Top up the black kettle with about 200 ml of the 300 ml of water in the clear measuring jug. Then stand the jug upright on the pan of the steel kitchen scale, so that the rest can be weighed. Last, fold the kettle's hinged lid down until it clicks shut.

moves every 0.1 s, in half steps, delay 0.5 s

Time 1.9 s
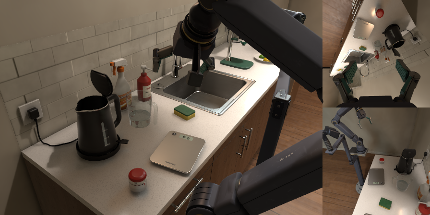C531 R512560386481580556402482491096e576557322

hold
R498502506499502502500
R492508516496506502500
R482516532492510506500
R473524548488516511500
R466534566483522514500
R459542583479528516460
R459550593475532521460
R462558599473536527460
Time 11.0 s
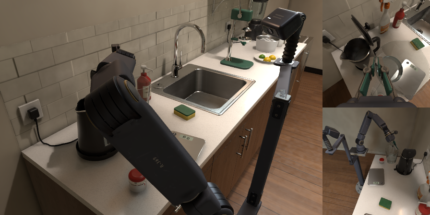C531 R463599442482571568597500526007e480556329

R411484486477514515500
R407490503476512516500
R405496517475510518500
R409502531477508518500
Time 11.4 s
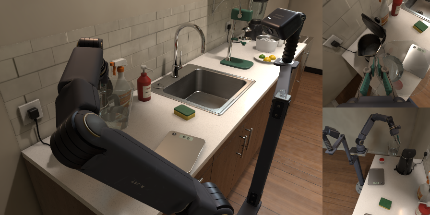C531 R448594432487580559599511506007e471564327

R416506539480508517500
R430508541483506514500
R445508538485502511500
R463508529491502508500
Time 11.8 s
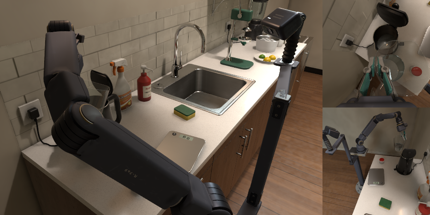C531 R428591432482588545597525492007e467566342

R479508519493500505500
R492506509
R502504504497500500500
R501502498497500500500
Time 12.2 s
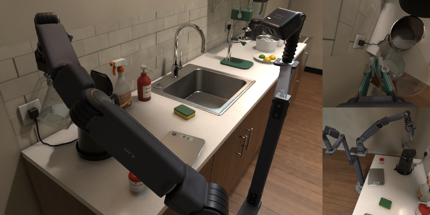C531 R412592440473590535592534483007e468573366

hold
R503498500496500499500
R504498501494500501500
R507500504495500503500
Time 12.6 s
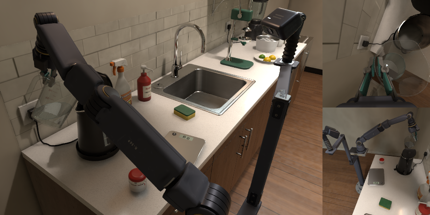C531 R409593443471590533591536482007e470576374

R509500505491500508500
R512498507485500511500
R515498513483500514500
R517500514482500516500
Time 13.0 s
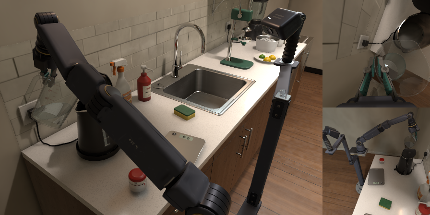C531 R410593443471590531591536481007e471576377

R516502516482500516500
R515500513482500516500
R515498513480500517500
R515496513480500517500
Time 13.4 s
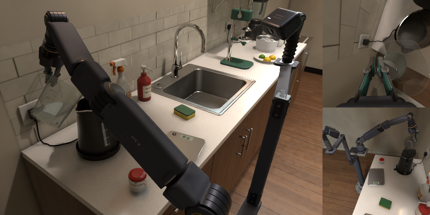C531 R412593446463590523588542478007e473575379

R517494514480500517500
R515492513482500516500
R514494512483500514500
R511494509484500513500
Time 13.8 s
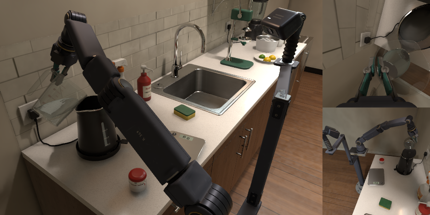C531 R415594449450586511581550471007e478574383

R508494506488500508500
R506498505492500506500
hold
hold
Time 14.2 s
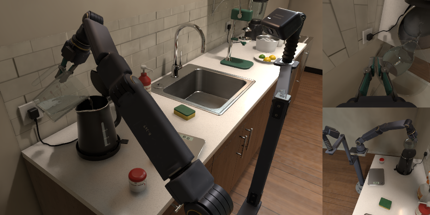C531 R418593452440580500575556464007e483575390

hold
hold
hold
hold
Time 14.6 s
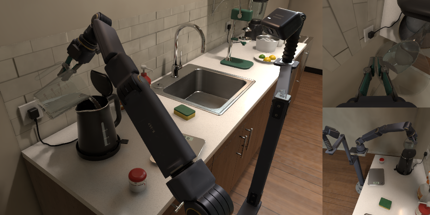C531 R419592453435576495571558461007e486577393

hold
hold
hold
hold
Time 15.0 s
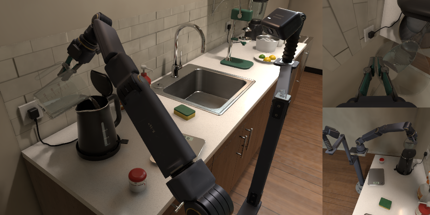C531 R419592453436576495572558461007e485577393

hold
hold
hold
hold
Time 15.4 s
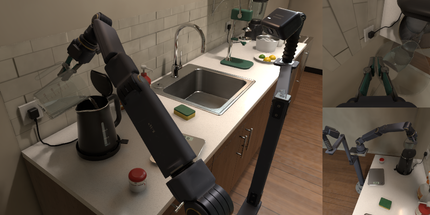C531 R419592453436576495572558461007e485577393

hold
hold
hold
hold
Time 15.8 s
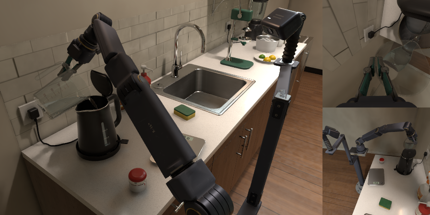C531 R419592453436576495572558461007e485577393

hold
hold
hold
hold
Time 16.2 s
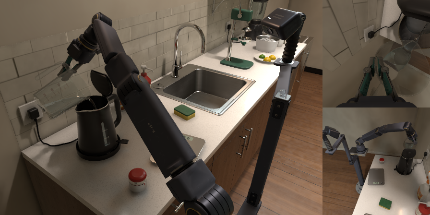C531 R419592453436576495572558461007e485577393

hold
hold
R500500497501500498500
R497500495504500495500
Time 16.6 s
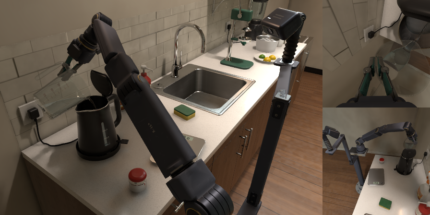C531 R419592453436576495572558461007e485577393

R492502491509500489500
R490504487514500486500e472496471
R486504483517500483500
R484504482518500481500
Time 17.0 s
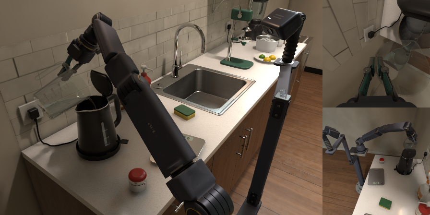C531 R419592453436577496572558461007e485576393

R484504482519500480500
R484500482522500479500
R484498482522500479500
R485498480519500480500
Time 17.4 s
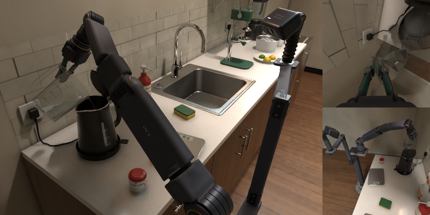C531 R417593451445583504578554467007e480576387

R486498483517500483500
R487498484514500486500
R492498488509500489500
R494498492506500492500
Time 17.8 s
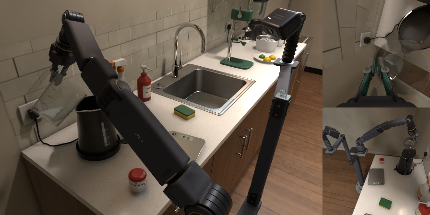C531 R413593447459589519586545476007e474575380

hold
hold
R503500500500500500500
hold
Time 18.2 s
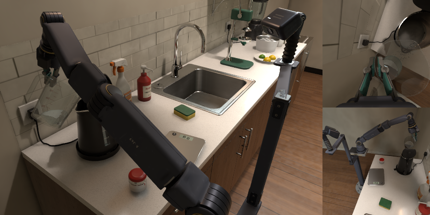C531 R410593443470590530591537481007e471576377

hold
hold
hold
hold
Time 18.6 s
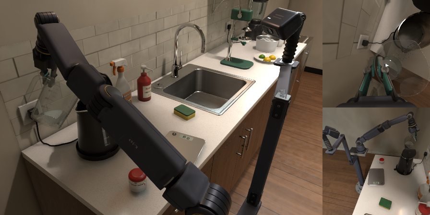C531 R410593443471590531591536481007e470576376

R501500498
hold
hold
R505502491503502497500
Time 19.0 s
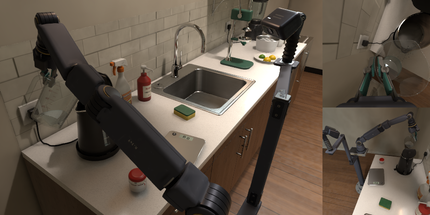C531 R410593443471590532591536481007e470576376

R514504480505504494500
R524508468509506489500
R537514458514508483500
R552520450519510477500e471500375
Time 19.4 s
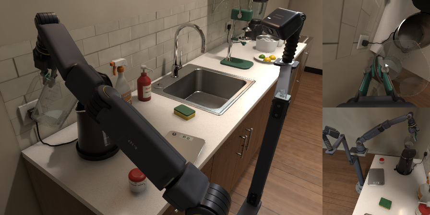C531 R410593443471590532591536481007e470576375

R566524448523514472500
R577528457525516466500
R587530471525518464500
R591530487524518465500
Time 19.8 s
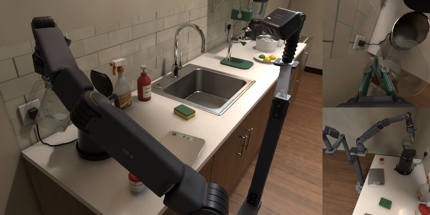C531 R415596437479589540593530480007e464573356

R592530501522518467500e478558448
R595532511516520472500
R596532520511520478500
R598532529507518485500
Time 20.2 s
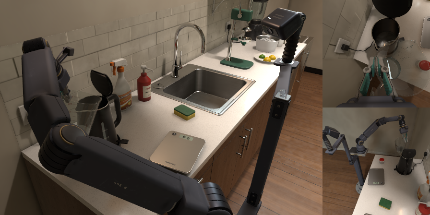C531 R431602428504582557596513474007e459578331

R595532532505518491500
R594534537501520496500e487518528
R595534540500520497500
R596534541500518497500
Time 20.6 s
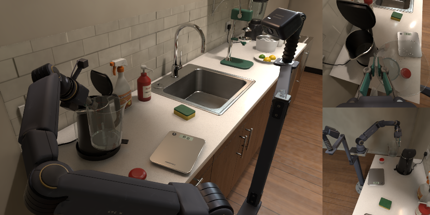C531 R452609430529570565593498462007e455588323

R593534541498516499500
R592532543500518500500
R592532543500518500500e496506564
R588532542498516499500
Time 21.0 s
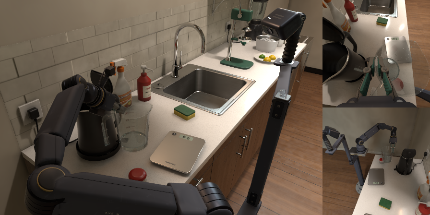C531 R473617437540568562586495450007e453592328

R580532538498514499500
R567532532498512499500
R550530524500510500500
R533528517
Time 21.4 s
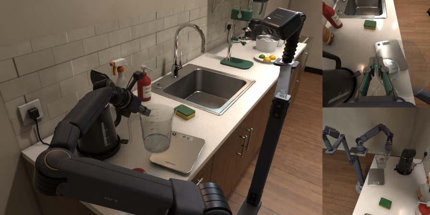C531 R494625446547568556579496439007e452591341

R518526510498502499500
R507524504498502499500
R502518501
R500512500
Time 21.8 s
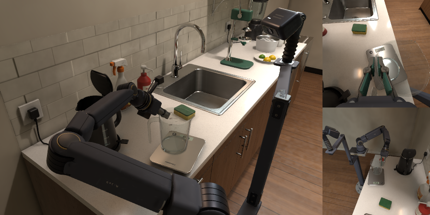C531 R509632453553568551573495432007e453592353

R500508500
hold
hold
hold
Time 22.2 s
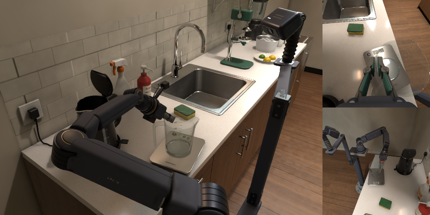C531 R511637454553568551572495431007e453594356

hold
R497498500
hold
hold
